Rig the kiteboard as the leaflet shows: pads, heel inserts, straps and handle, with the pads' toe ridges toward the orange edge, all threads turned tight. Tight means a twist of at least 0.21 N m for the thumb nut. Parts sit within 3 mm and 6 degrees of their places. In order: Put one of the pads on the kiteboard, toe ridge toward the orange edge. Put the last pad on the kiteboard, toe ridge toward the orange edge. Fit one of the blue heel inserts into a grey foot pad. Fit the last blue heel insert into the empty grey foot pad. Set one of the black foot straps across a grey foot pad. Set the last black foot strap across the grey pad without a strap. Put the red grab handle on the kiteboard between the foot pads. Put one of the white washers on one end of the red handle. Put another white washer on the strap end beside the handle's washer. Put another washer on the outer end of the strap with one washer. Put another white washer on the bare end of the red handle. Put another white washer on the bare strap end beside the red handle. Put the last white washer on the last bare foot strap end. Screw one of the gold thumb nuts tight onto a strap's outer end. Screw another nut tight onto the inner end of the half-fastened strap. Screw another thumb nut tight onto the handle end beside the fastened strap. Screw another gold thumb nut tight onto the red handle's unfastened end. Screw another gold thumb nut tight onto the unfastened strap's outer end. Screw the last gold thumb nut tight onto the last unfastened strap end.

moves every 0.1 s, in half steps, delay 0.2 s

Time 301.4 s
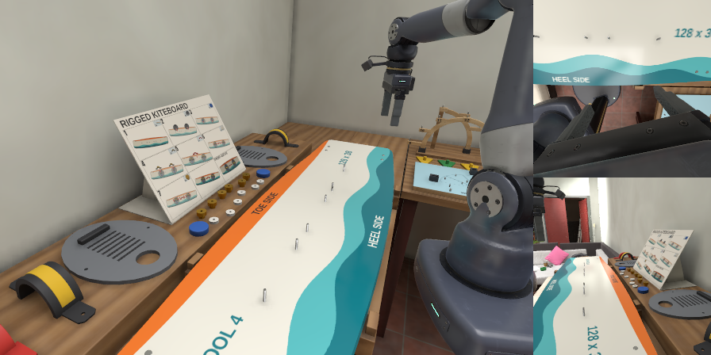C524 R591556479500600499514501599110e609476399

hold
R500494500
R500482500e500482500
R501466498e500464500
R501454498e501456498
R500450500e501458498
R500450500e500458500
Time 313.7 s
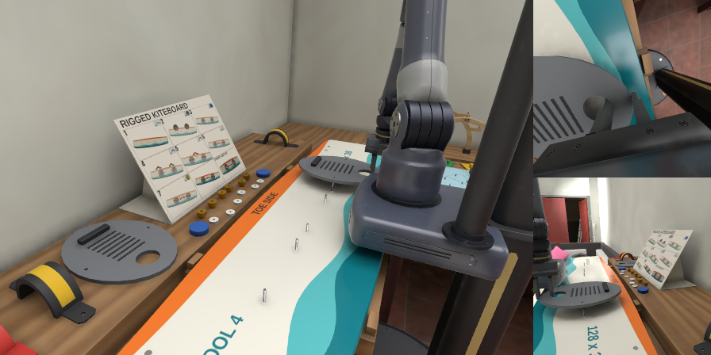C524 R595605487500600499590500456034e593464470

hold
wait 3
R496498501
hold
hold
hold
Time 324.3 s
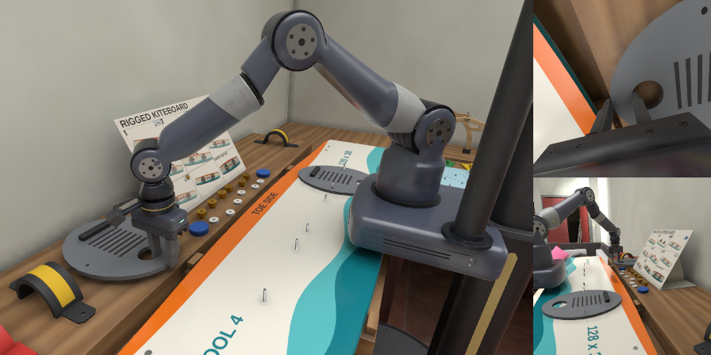C524 R449612390501600500411501546034e511502408

R592456480
R596460488
R597462494
R598466503
R596470510502498501500
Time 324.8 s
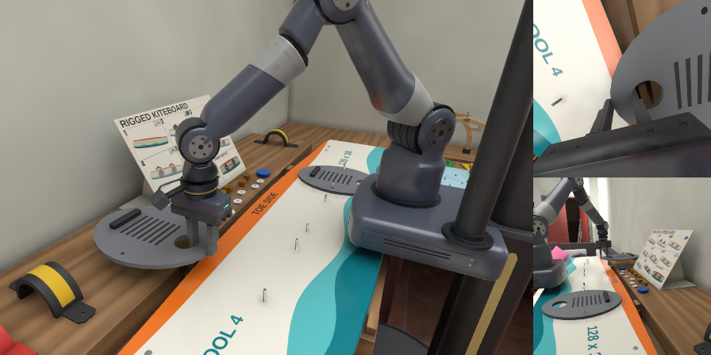C524 R472601385500600499411501545034e526482406

R585476516
R574480517
R553488518
R535494515
R520500509
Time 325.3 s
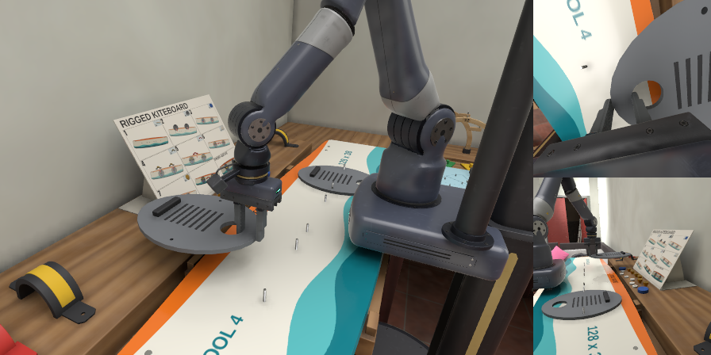C524 R495594389500600500410500544034e542469409

R509502506
R503500503
R501498502
hold
hold
hold
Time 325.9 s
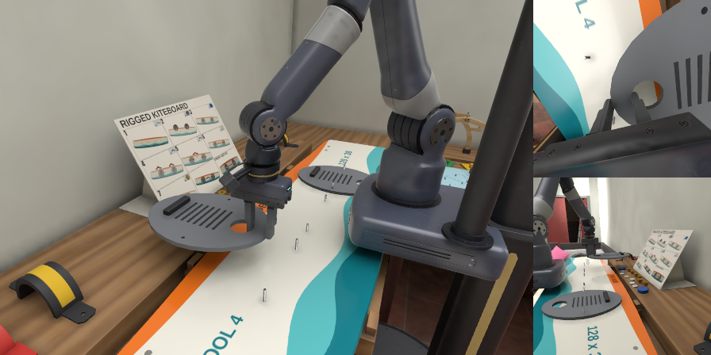C524 R499595391501600500410501544034e544467410

hold
R499498502
hold
R499498502501500502500
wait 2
R509484498
R521472491
R547478479
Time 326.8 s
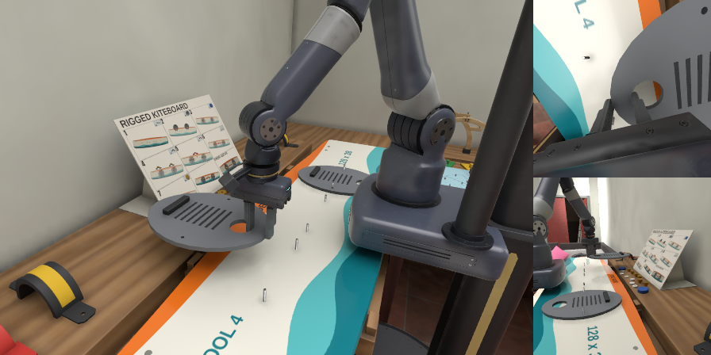C524 R498595391501600500410500544034e544467410

R571498467
R583514459
R590524457
R592528458
R589532459
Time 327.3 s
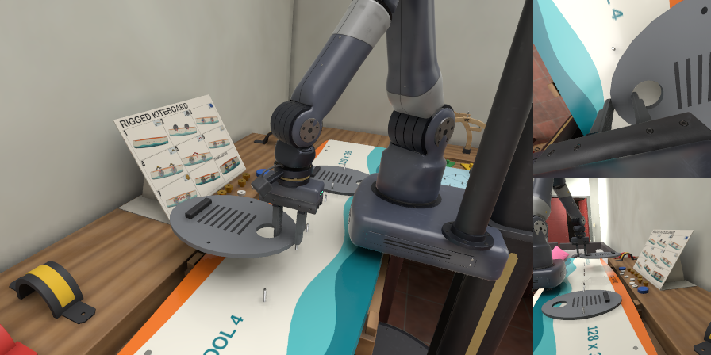C524 R515594383500600501410500544034e553464407

R580532463
R566530469
R547526479
R535520486
R518512492499500502500
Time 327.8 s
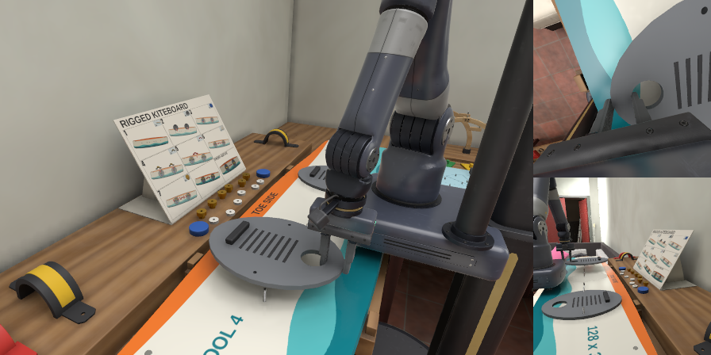C524 R536602373500600501410500544034e558465397

R506506500
R501502502
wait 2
R499500502
R499506502
R499508502
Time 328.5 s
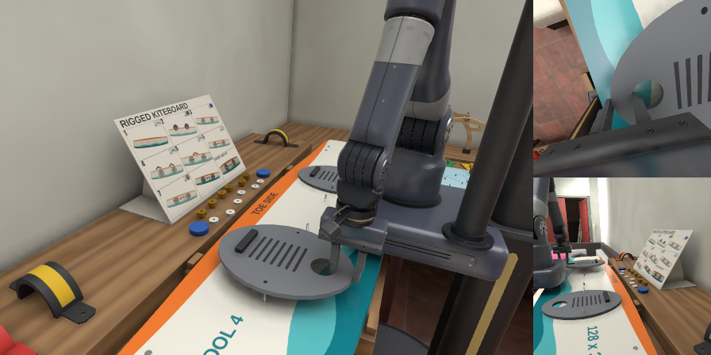C524 R539605372500600500410500544034e558467393

R499508502
R501508502
R501508502
R499506502
R499508502
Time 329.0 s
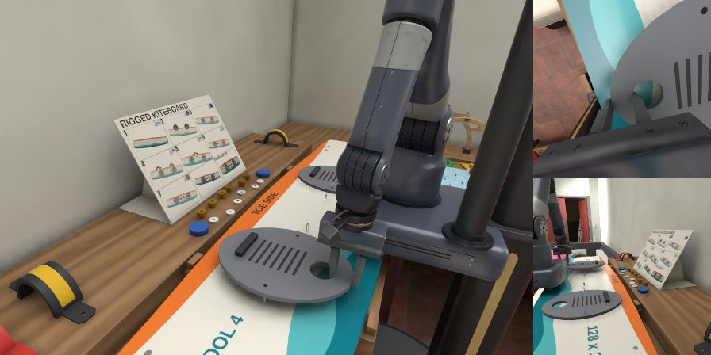C524 R539608372500600500410500544034e556468391

R499508502
R501508502
R499508502
R499510502
R499510502
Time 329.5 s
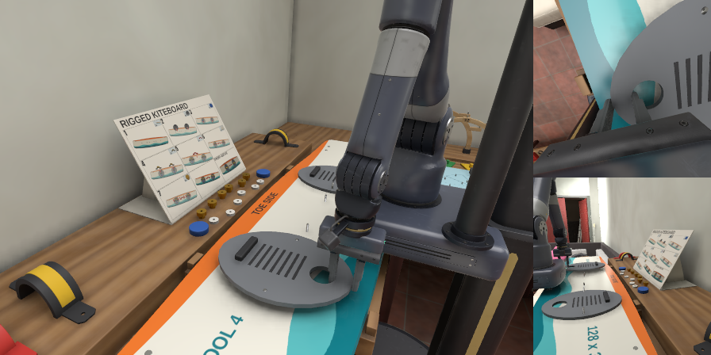C524 R539610372500600500410500544034e554470389

R501508502
R501508502
R499510502
R499506502
hold
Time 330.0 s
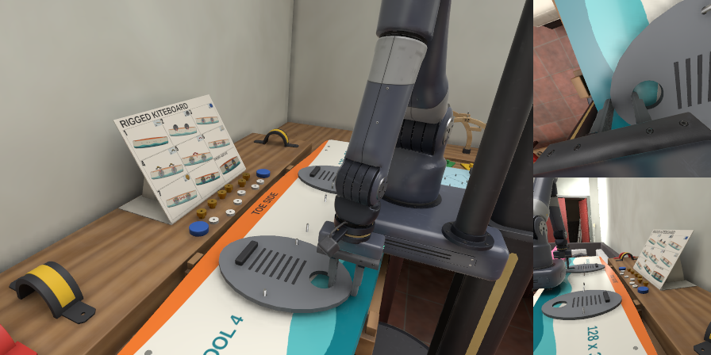C524 R539614372500600500410500544034e552473386

hold
R499500502500500500512
hold
hold
hold
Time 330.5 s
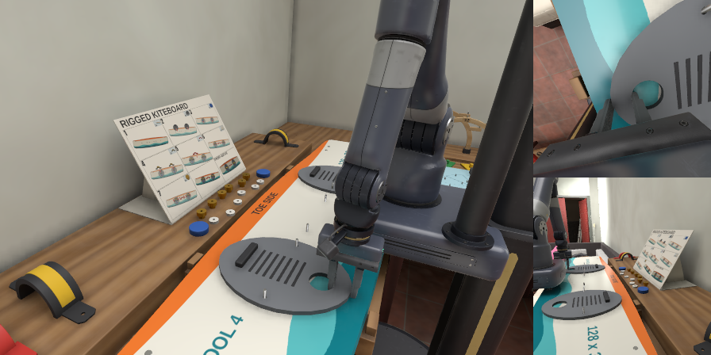C524 R539614372500600500410500544036e552473386

hold
hold
R497480505
R486460513500502500500
R461454529500506500500
R437460546500508500518
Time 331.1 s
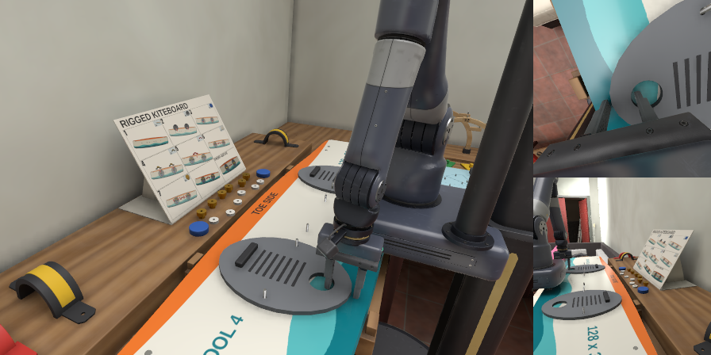C524 R539613372500600500410500544046e552472387

R419468560500510500500
R413476566500510500500
R406482569500512500500
R406486569500514500500
R405490571502514501500
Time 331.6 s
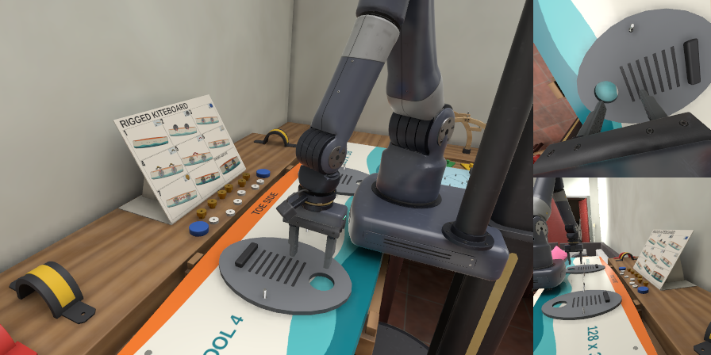C524 R521603384500600500414500551064e549467402

R405492571502512501500
R406496569501512502500
R405498571499514502500
R408500569500514500500
R408502569502512501500
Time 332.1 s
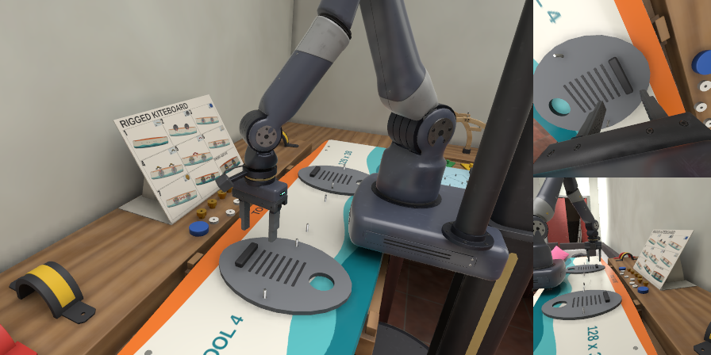C524 R495601401501600500421501561064e538470414

R410506568502512501500
R416510563501510502500
R428514554499508502500
R443516543499506502500
R461516529501504502500
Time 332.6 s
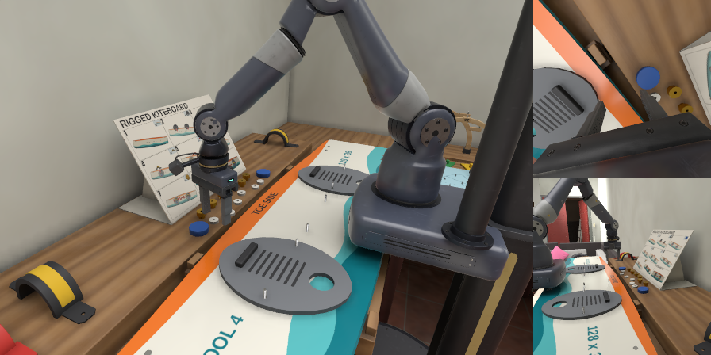C524 R468603420501600500428501570064e523482425

R477516519502504501500
R490512508500502500500
R497508503
hold
hold
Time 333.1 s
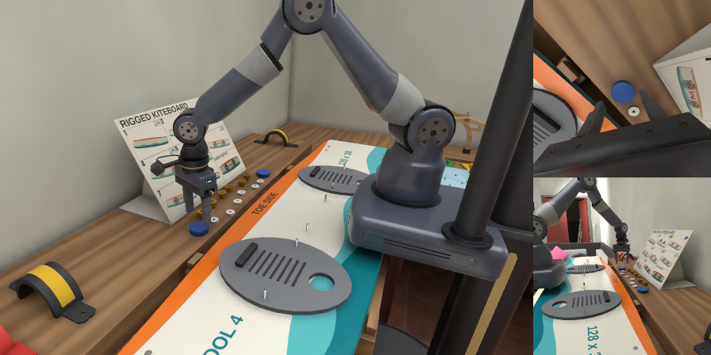C524 R460607426501600500431501572064e518487427

hold
hold
hold
R504498501
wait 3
R502510501
R502522501
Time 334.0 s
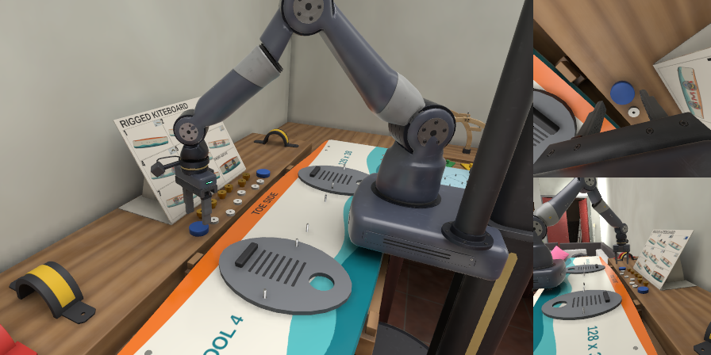C524 R460607426501600500431501572064e518487427

R502526501
R502524501
R501522502
R501518502
R504508501
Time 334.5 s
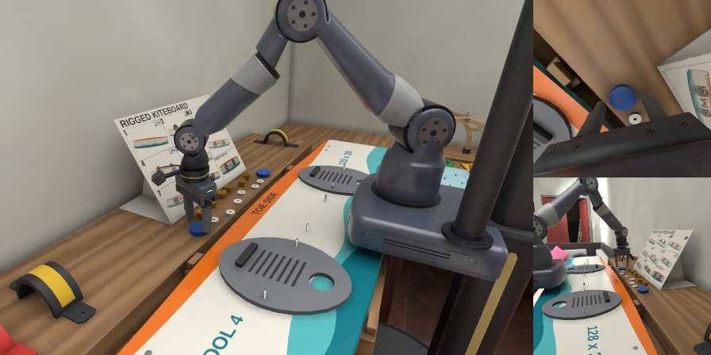C524 R459613426501600500431501572064e515490427

hold
hold
R502498501500500500460
R502498501500500500460
R502498501500500500460
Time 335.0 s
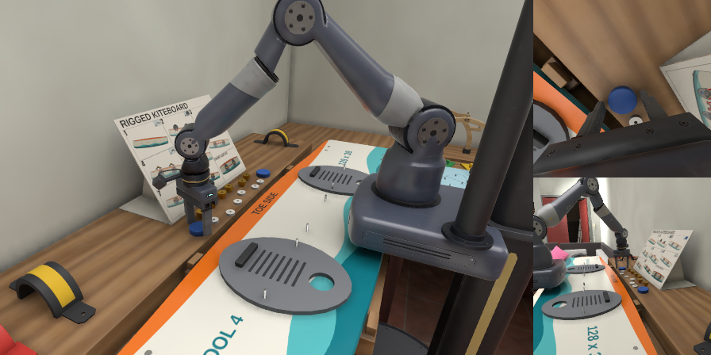C524 R460615426501600500431501572063e514492427

R502498501499500502460
R502498501499500502490
R503498503500500500490
R501500502500500500490
hold
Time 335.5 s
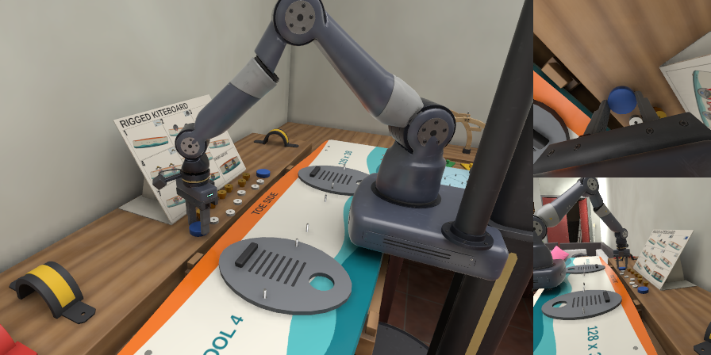C524 R460615426500600499431501572047e514492427

R502498501
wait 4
R507480496
R517460490
R539454471
R562458452
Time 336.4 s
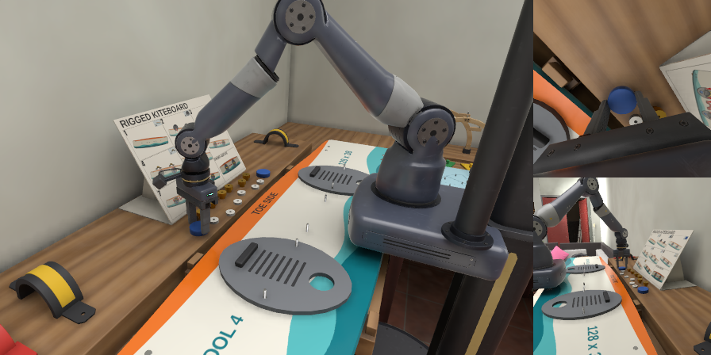C524 R460612425500600499431500572047e517489426

R578466438500502500500
R585476433
R588484430
R591488427499502498500
R591492428
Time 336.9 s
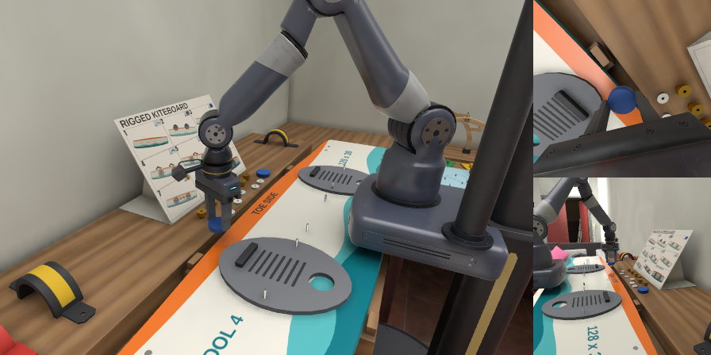C524 R476604412500600500431500573047e527478420

R591496428500502500500
R591498428
R589498428498502499500
R588500430
R582502437
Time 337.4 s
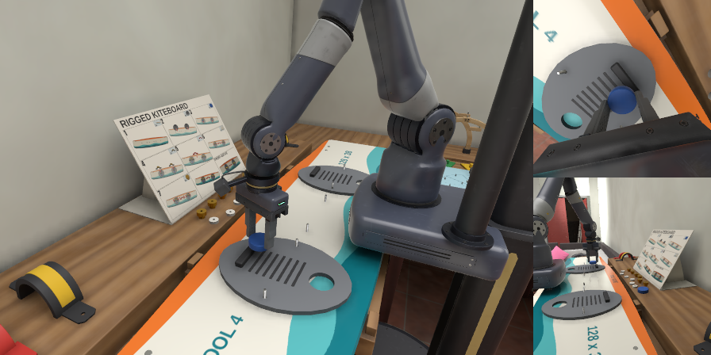C524 R504602391500600500433499574047e543469406

R570504446498502499500
R558506453
R542506465
R528506478
R517506490
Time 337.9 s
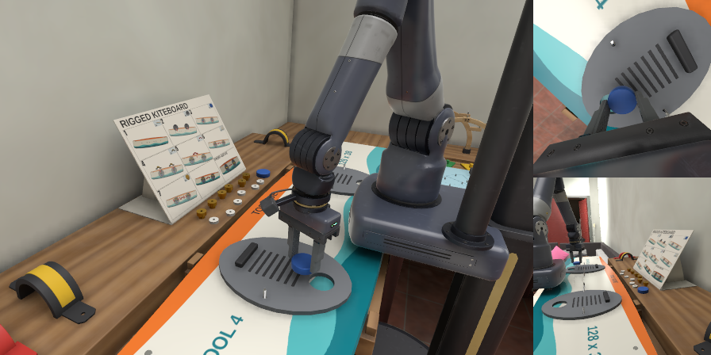C524 R522603377499600500434500575047e550468399

R507504496
hold
hold
hold
hold
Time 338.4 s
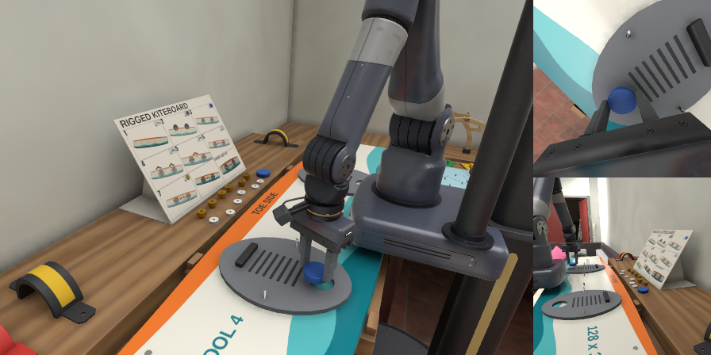C524 R525605374500600500434500575047e551468396

hold
R499500502
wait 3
R503500503
R507500504
R509500504
R511502507
R509504506
R509504504
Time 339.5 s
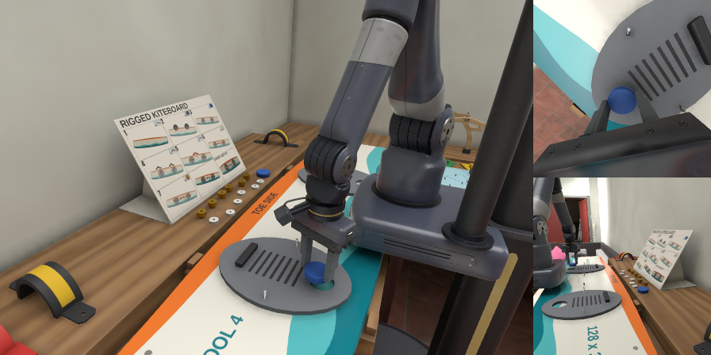C524 R527605374500600500434500575047e551468396

R509504504
R509506504
R507506504
R505508503
R505508503
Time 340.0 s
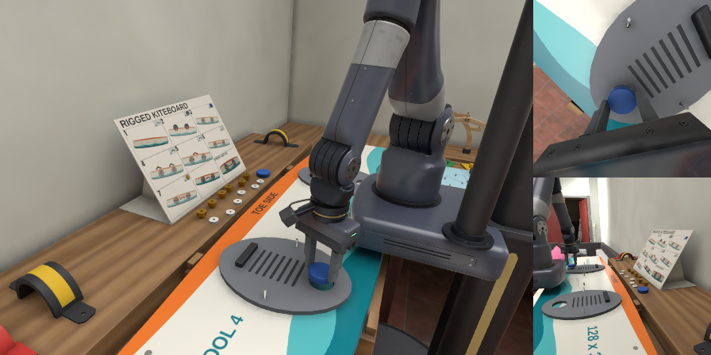C524 R529607376500600500434500575047e551469395

R503508503
R501510502
R501510502
R502508501
R502508501
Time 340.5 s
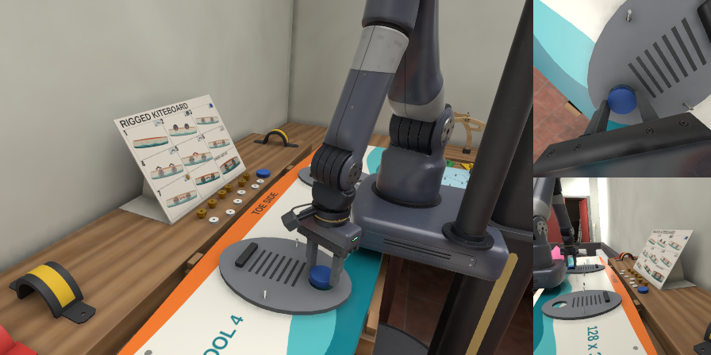C524 R530609376500600500434500575047e549470394

R499510502
R499510502
R501506502
R502502501
hold
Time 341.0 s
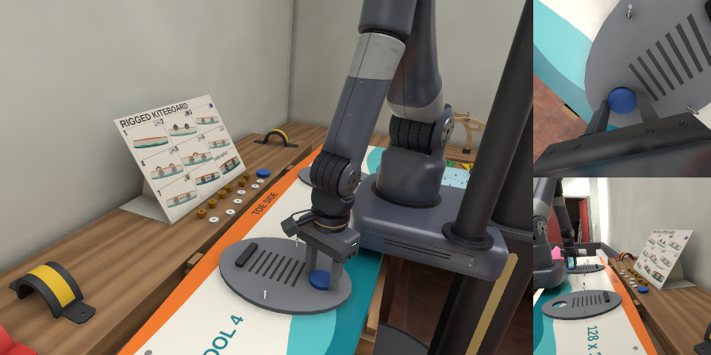C524 R530612376500600500434500575047e547472392

hold
hold
R501498502500500500511
hold
hold
hold
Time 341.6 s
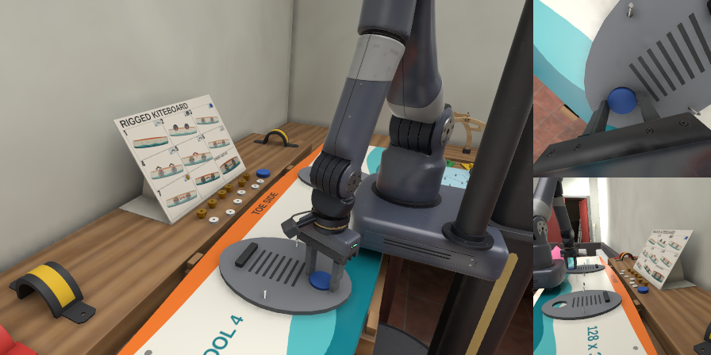C524 R530612376500600500434500575058e547472392

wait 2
R500480508500502500500
R497458520500508500500
R491450549500516500500
R487454581500524500505
R481466605500530500500
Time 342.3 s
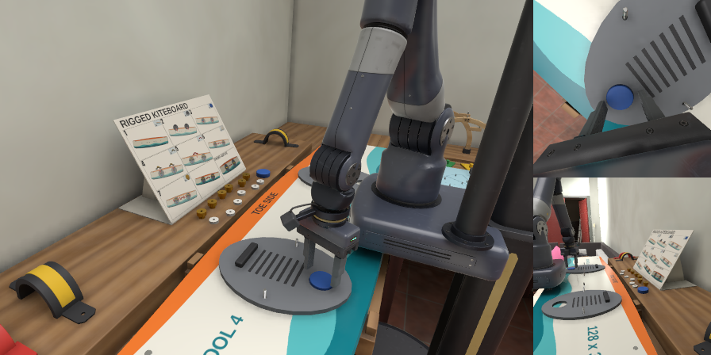C524 R529608378500600500436500577058e550469395

R481478615502532501500
R480486619502534501500
R480490619502536501500
R479496621502538501500
R481498623502540501500
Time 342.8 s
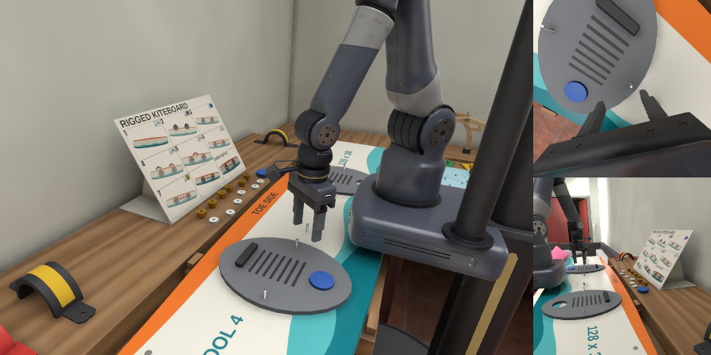C524 R523599407500600499462501593063e552462419

R480500625502540499500
R479502621502540499500
R479504623502540501500
R481506623502540501500
R481508623502542501500
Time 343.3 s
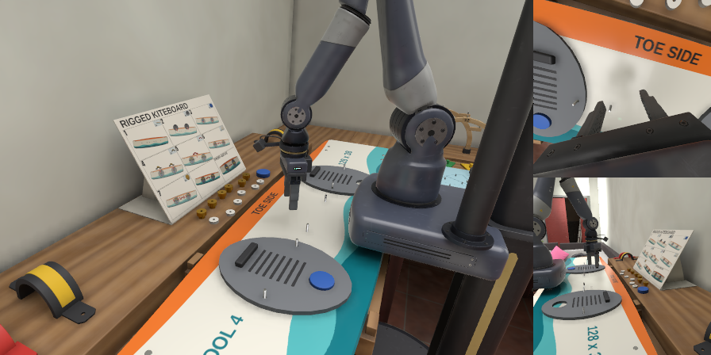C524 R517599439500600499499501600063e549463436

R478508624502542501500
R479508621502540499500
R479510623502540499500
R479512623502538501500
R479512623502536501500
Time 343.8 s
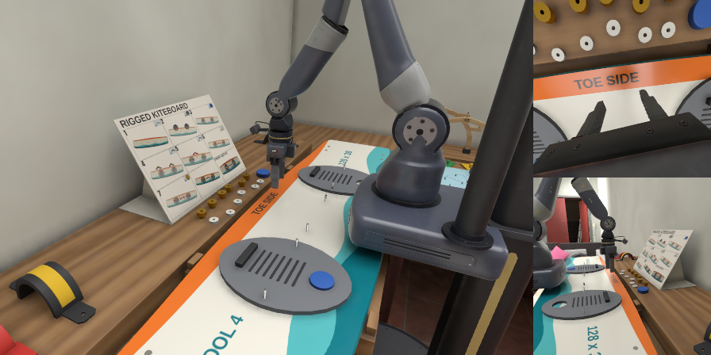C524 R511601468500600499532501595063e546467450

R479512621502534501500
R482512611502532501500
R483512597500528500500
R485512581500520500500
R490512562502514501500
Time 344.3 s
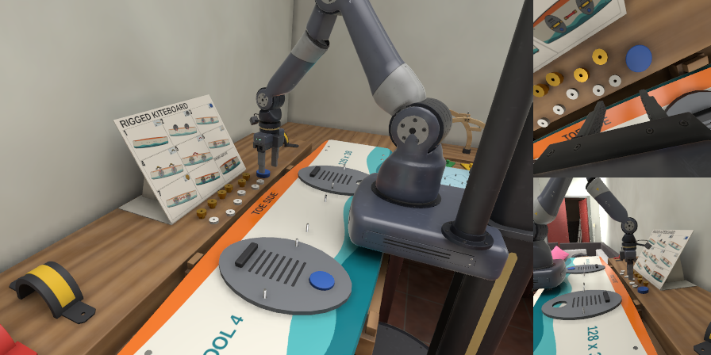C524 R504604502500600499564500577063e542479471

R494510540502508501500
R496506522
R499502510
R501500502
hold
